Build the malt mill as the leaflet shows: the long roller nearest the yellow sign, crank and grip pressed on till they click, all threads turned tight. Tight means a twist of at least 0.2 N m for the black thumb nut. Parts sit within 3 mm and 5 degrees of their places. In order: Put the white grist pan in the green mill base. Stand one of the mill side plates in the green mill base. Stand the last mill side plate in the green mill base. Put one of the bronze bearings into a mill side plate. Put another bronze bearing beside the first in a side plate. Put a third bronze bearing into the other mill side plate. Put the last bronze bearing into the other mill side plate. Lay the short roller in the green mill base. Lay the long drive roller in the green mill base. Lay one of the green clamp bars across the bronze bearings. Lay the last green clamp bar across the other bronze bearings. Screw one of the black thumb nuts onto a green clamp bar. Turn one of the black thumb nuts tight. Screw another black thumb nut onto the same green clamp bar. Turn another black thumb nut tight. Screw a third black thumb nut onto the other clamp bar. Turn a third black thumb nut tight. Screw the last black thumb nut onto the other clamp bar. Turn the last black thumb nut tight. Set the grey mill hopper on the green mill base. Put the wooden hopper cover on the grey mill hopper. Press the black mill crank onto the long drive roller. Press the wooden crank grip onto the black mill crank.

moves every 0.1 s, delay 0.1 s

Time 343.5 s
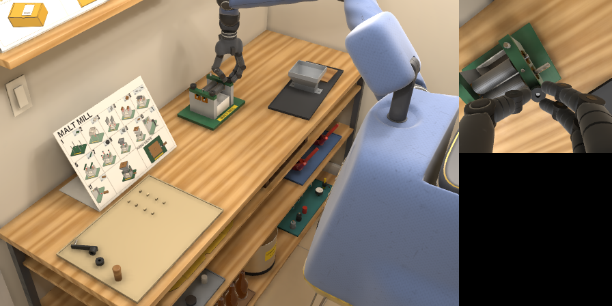C539 R502787729499600500596501528013t500482676i515518678m485517677e597670680

R501498500500551500500
R501498499500549500500e496510502
R501498499500546500500
R501498499499544500500
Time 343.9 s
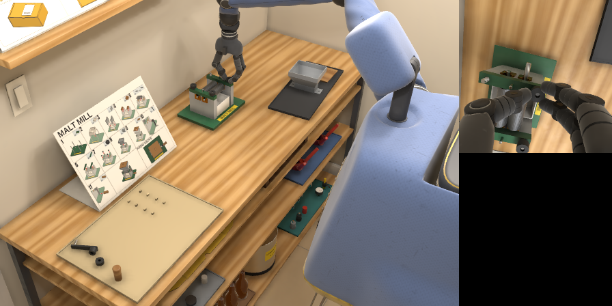C539 R502788730499600500589501454012t500482676i515518677m485517677e598674682

R502498499499545500500e495511502
R502498499500547499500
R502498499500548500500
R502498499500548500500
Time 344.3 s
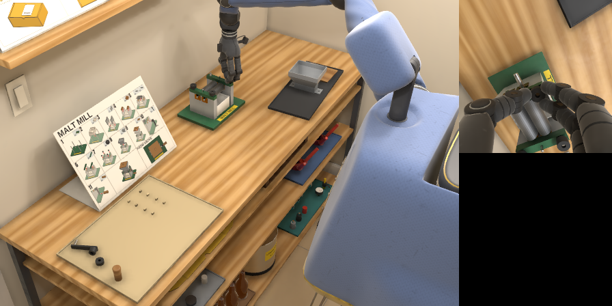C539 R502787730500600500539500408012t500482676i515517677m485517677e598677683

R503498498499548500500e498509501
R502498498499549500500
R502497498500549500500
R502498497500548500500
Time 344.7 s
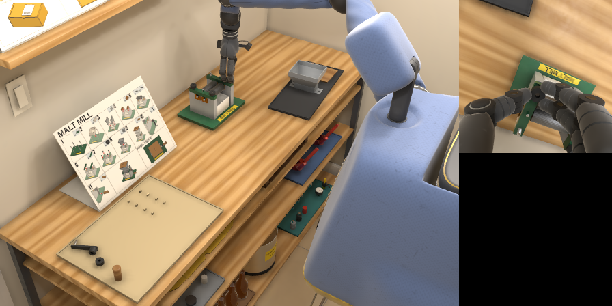C539 R503788730500600499467499405012t500482676i515517677m485517677e600681684

R502498497499548500500
R502497497499548500500e498508501
R502497497499548500500
R501497496500548500500
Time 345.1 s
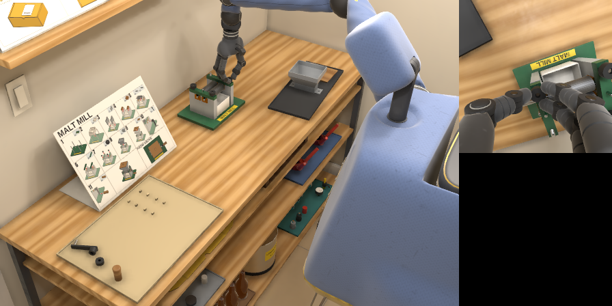C539 R503788730499600499413499451012t500482676i515518678m485517677e602685684

R501498496500547500500
R501498496499546500500e497504500
R500497497499546500500e496500499
R500497497500547500500
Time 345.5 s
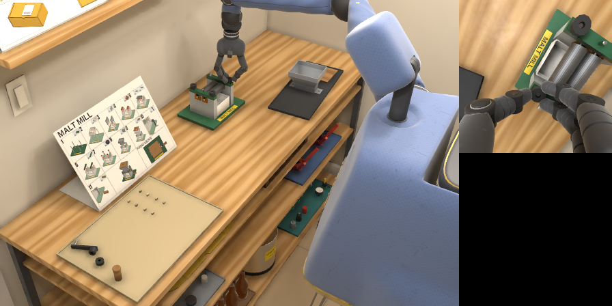C539 R504788729499600499402499520012t500483676i515518678m485517677e603688685

R500497497500546500500e496503500
R499497497499547500500
R499497497499547500500e493503500
R499497498500546500500e495500499
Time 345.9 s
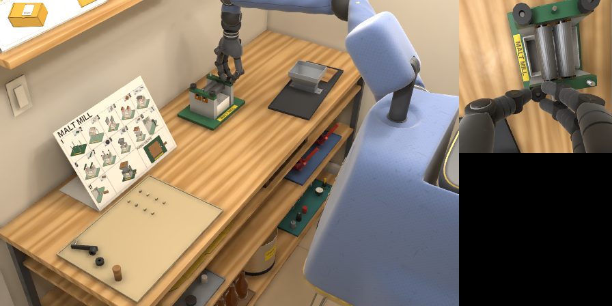C539 R503788729499600499439500579012t500483676i515518678m485517677e603688685

R499497498500536500500
R500497498500517500500
hold
Rt500506498i500493498m500495499
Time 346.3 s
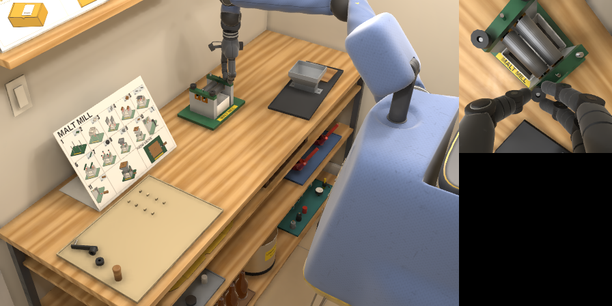C539 R503788728499600499485501599012t500483676i515518678m485517677e602688685

hold
hold
Rt500505498i500495498m500496499e496497499
R501499498500497500500t500502499i500498499m500499499
R501499498500480500500t500499500i500501500m500501500
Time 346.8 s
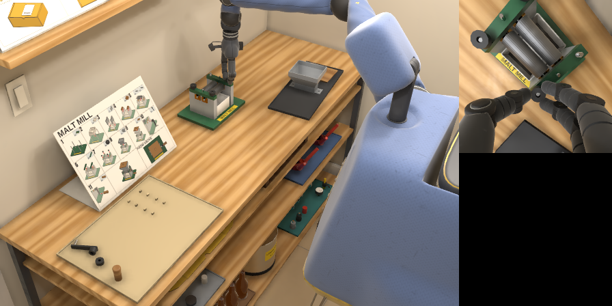C539 R503787728499600499485500599013t500482676i515518678m485518678e602687685

R502499499501462500500t500498500i500502500m500502500e495495499
R502499500501453500500t500497500i500503500m500503500
R501498499501451500500t500496500i500504500m500505500
R501499499500452500500t500497500e495495498
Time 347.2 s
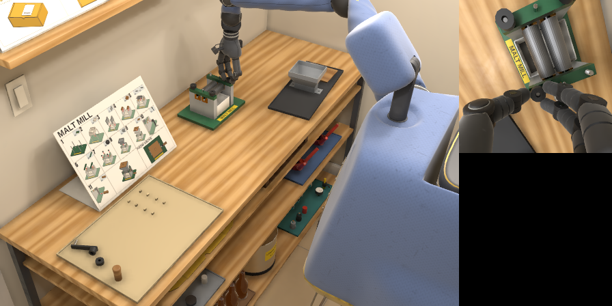C539 R503788729499600500441500581018t500480676i515522678m485520678e602685684

R501498500500451500500m500503500
R501497501501451500500t500498500m500501500
R501498500501452500500t500498500e494493498
R501498500500452500500
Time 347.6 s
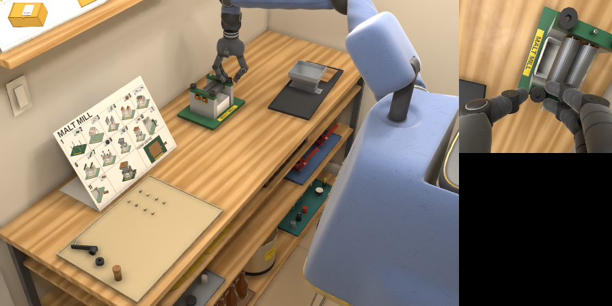C539 R503788729499600499402500520025t500477676i515524678m485524678e601682684

R500497500500452500500
R499498499501451500500e492493497
R499499499501452500500
R499497499500452500500
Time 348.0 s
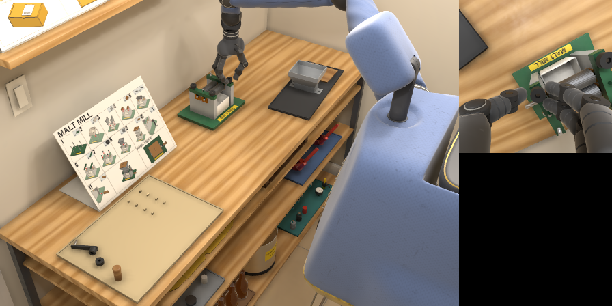C539 R503788730500600499414499449026t500475676i515524678m485524678e600677683

R499498500500452500500e491491496
R499498499501451501500
R499497499501451501500
R499498498501450500500e490492496
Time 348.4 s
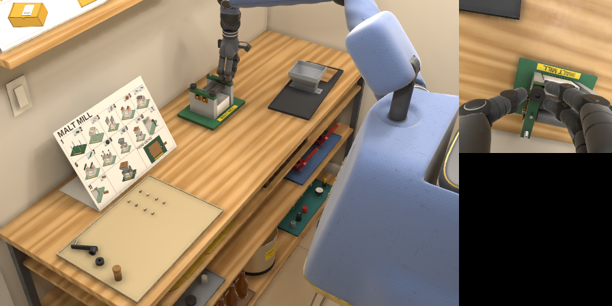C539 R503788730500600499470499405026t500475676i515524678m485524678e598672681

R498498498501450500500
R499498498501450500500
R499498498501449500500e489490495
R500497498501449500500
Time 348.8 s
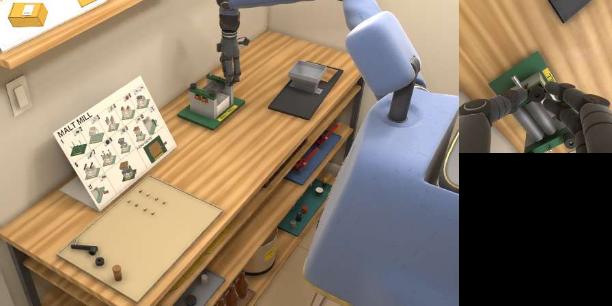C539 R502788730500600499544500410026t500475676i515524678m485524678e595668680

R500497497500450500500e489489494
R500498496500451500500
R500498496501451501500e493495497
R500498497501452501500e497501500
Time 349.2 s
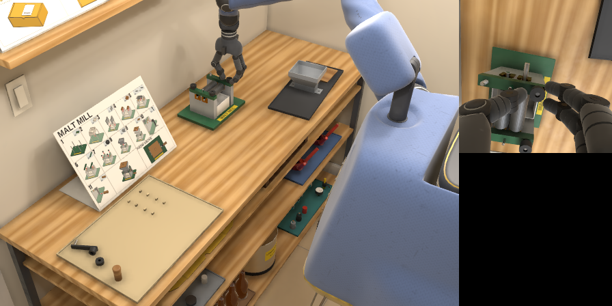C539 R502788729500600499594500466026t500475676i515524678m485524678e592661677

R502498497500453500500e497505501
R501498497500452500500e497505501
R501499497501452500500e497504501
R501498497501452500500e497504501
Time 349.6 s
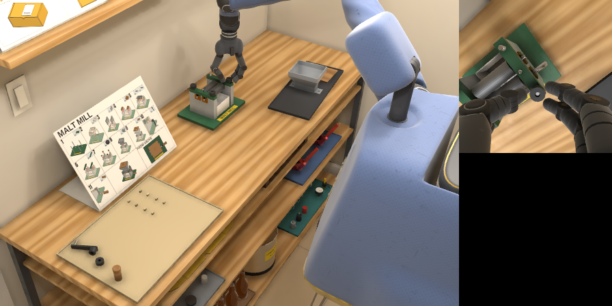C539 R502788729500600500593501537026t500475676i515524678m485524678e593660677

R502498497500452500500e497505501
R502498498500462500500
R501498499500482500500
hold
